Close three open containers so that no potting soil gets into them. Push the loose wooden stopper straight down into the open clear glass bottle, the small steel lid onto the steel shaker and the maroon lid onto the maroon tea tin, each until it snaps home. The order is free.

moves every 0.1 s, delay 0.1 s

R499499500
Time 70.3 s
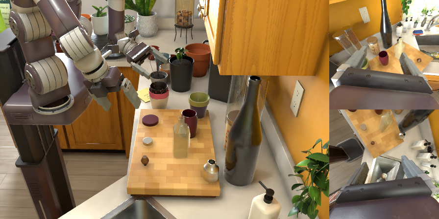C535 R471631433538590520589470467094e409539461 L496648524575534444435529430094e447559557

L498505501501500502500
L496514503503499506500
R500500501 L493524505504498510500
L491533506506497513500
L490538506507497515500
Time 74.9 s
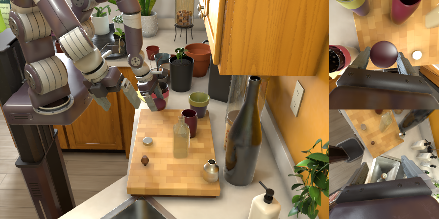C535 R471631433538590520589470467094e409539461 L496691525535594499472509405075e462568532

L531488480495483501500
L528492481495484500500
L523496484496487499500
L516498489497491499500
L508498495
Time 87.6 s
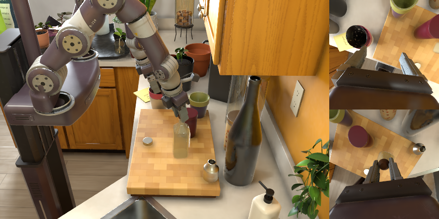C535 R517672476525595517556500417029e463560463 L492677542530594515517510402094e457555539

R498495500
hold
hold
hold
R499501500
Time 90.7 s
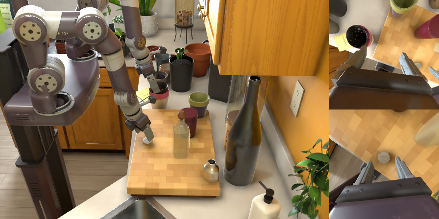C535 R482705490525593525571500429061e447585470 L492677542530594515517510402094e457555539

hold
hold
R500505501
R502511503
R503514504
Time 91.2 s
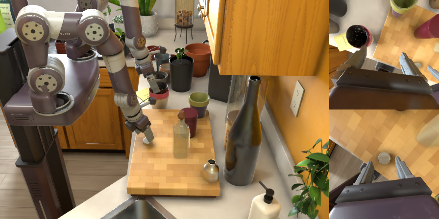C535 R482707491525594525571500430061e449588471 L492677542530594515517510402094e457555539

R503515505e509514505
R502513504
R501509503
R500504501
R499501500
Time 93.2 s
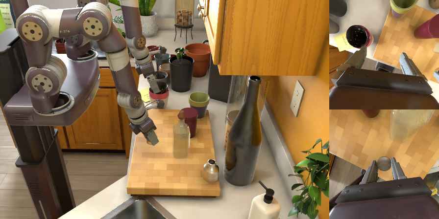C535 R490697473530593521556501417040e452577461 L492677542530594515517510402094e457555539

R530489460499511500500
R538492467499510500500
R544493473499510500500
R548495478499511499500
R549496483499511499500
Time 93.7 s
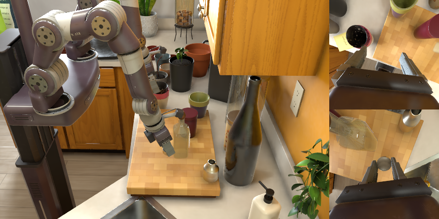C535 R507692453532594514539501408040e464574450 L492677542531594515517510402094e457555539

R547496488499510499500
R543497492499509499500
R534498495500507499500
R523499497500505499500
R512498498
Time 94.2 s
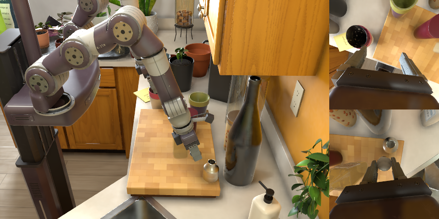C535 R530692447534594509523500403040e476577448 L492677542530594515517510402094e457555539

hold
hold
hold
hold
hold
R499500501
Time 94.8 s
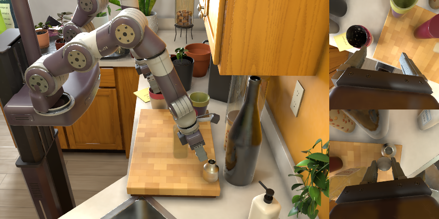C535 R533691446535593508521500402040e477578448 L492677542530594515517510402094e457555539

R498500502
hold
hold
hold
R507500498
R516500495
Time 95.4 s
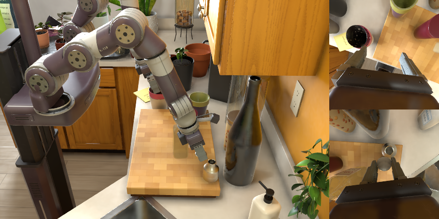C535 R533691447535593508521500402040e477578449 L492677542530594515517510402094e457555539

R520501494
R519503494
R513506496
R505509498
R500510500
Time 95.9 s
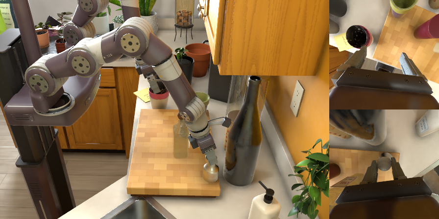C535 R542694444534594508521500402040e480584447 L492677542530594515517510402094e457555539

R499511500
R499510500
R498510501
R498510501
R497508501
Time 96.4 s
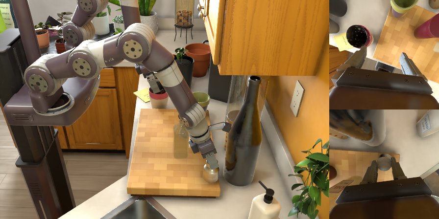C535 R543698444536593507521500402040e482588447 L491677542531594515517510402094e457555539

R497505501
R497500501
R497496501
R497493501
R498493501
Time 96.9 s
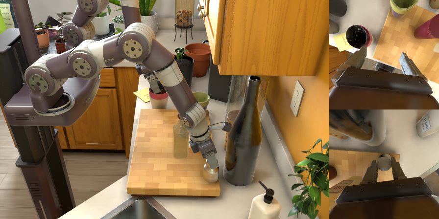C535 R543697444535593507521500402040e481587447 L492677542530594515517510402094e457555539

hold
hold
hold
hold
hold
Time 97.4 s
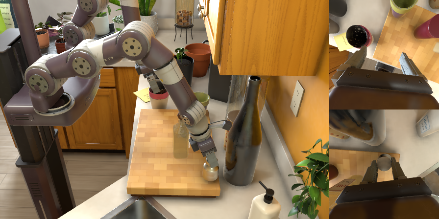C535 R543696444535593508521500402040e481586447 L492677542530594515517510402094e457555539

hold
R498498500
hold
hold
hold
R499502501
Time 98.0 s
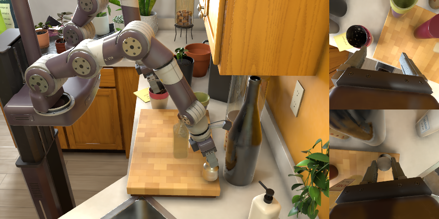C535 R543696444535593507521500402040e481586447 L492677542530594515517510402094e457555539

R499504501
R499504501
R498503500500500500523
hold
hold
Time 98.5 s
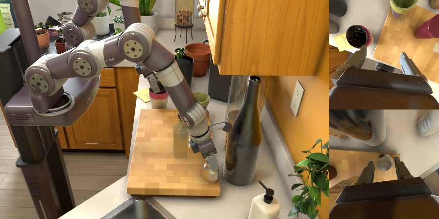C535 R543698444535593507521500402063e482588447 L492677542530594515517510402094e457555539

hold
R498498501
R496492501
R492484500500500500504
R484476499
R474473498500500500508
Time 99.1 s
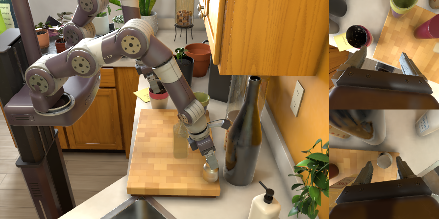C535 R541694443535593507521500402067e480585447 L492677542530594515517510402094e457555539

R464474498
R456477499500500500509
R452479499
R452481499500500501507
R455483500
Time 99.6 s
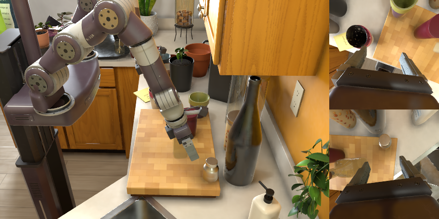C535 R521680442536593507521500402091e468568446 L492677542530594515517510402094e457555539

R460486500500500501503e478480499
R469489500e484485499
R479493500e489491499
R488497501e495496500
hold
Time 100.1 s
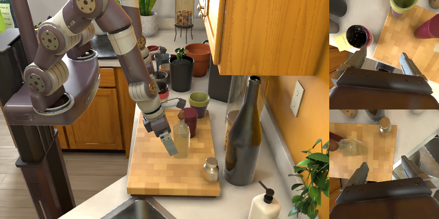C535 R506674442536593507520500402094e457558446 L492677542530594515517510402094e458555539

hold
hold
hold
hold
hold
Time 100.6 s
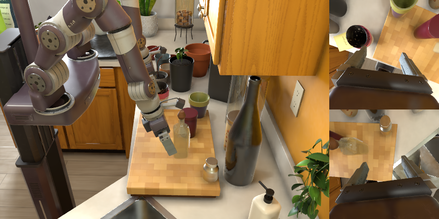C535 R505674442535593507521500402094e457557446 L492677542530594515517510402094e458555539

hold
hold
hold
hold
hold
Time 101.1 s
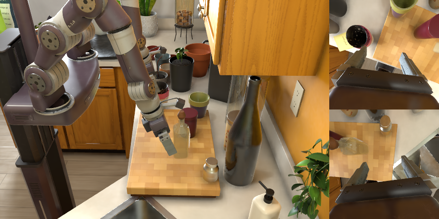C535 R505674442535593507521500402094e457557446 L492677542530594515517510402094e458555539

done
